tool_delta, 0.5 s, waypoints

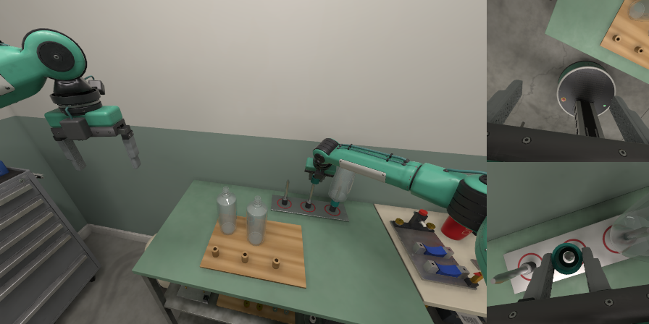R 322 512 666, 14 90 42, 94 1 -35, 35. L -301 228 351, 0 100 0, 100 0 6, 110. Base. Camera 707, 0 54 84, 100 0 0

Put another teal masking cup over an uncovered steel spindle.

R474501552500500500494 L500500500 B500500500
